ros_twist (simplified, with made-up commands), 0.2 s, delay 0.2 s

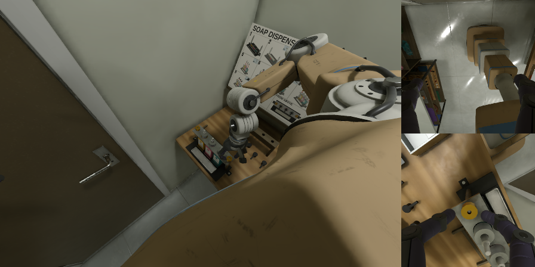R 201 -329 1003, 0 0 -100, 54 84 0, 36, tips 0 -26 146, 0 26 146. L 332 230 1363, -18 0 -98, 0 -100 0, 126, tips 0 75 146, 0 -74 147. Base. Head -40 55. Camera 70 -48 1585, 44 -37 -82, -64 -77 0

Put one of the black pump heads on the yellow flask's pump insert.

right_twist: {linear: {x: -0.056, y: -0.207, z: -0.016}, angular: {x: -0.03, y: 0.03, z: -0.66}}
right_gripper: {position: 0.035}
right_thumb: {thumb_x: 0.000, thumb_y: 0.000, thumb_z: 0.000}
right_index: {index_x: 0.000, index_y: 0.000, index_z: 0.000}
left_twist: {linear: {x: 0.000, y: 0.000, z: 0.000}, angular: {x: 0.00, y: 0.00, z: 0.00}}
left_gripper: {position: 0.126}
left_thumb: {thumb_x: 0.000, thumb_y: 0.000, thumb_z: 0.000}
left_index: {index_x: 0.000, index_y: 0.000, index_z: 0.000}
cmd_vel: {linear: {x: 0.000, y: 0.000}, angular: {z: 0.00}}
head: {pan: 0.00, tilt: 0.00}
